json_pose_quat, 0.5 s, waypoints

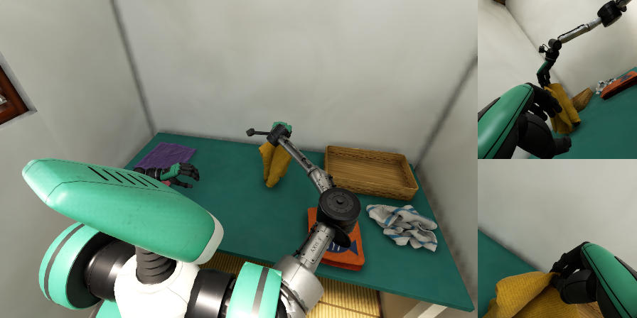R 755 -120 1060, 39 2 -92, 92 7 39, 0, tips 16 53 119, 23 63 127, 3 57 126, -12 51 122, -28 53 109. L 531 193 938, 26 -74 -62, -20 58 -79, 40, tips 14 -19 125, 21 -75 125, 4 -74 125, -13 -75 122, -28 -77 109. Base. Camera -109 -244 1651, 74 26 -62, 30 -95 -4
{"right": {"position": [0.755, -0.120, 1.060], "rotation": [0.139, 0.668, 0.717, 0.145], "gripper": 0.000, "thumb": [0.016, 0.053, 0.119], "index": [0.023, 0.063, 0.127], "middle": [0.003, 0.057, 0.126], "ring": [-0.012, 0.051, 0.122], "little": [-0.028, 0.053, 0.109]}, "left": {"position": [0.531, 0.193, 0.938], "rotation": [0.076, -0.150, 0.886, -0.432], "gripper": 0.040, "thumb": [0.014, -0.019, 0.125], "index": [0.021, -0.075, 0.125], "middle": [0.004, -0.074, 0.125], "ring": [-0.013, -0.075, 0.122], "little": [-0.028, -0.077, 0.109]}, "base": [0.000, 0.000, 0.000]}

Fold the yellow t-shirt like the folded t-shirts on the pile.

{"right": {"position": [0.724, -0.120, 1.010], "rotation": [0.134, 0.667, 0.719, 0.141], "thumb": [0.021, 0.077, 0.103], "index": [0.020, 0.034, 0.114], "middle": [0.005, 0.045, 0.120], "ring": [-0.012, 0.051, 0.121], "little": [-0.028, 0.054, 0.109]}, "left": {"position": [0.528, 0.197, 0.932], "rotation": [0.080, -0.161, 0.884, -0.431], "gripper": 0.041, "thumb": [0.015, -0.019, 0.125]}}
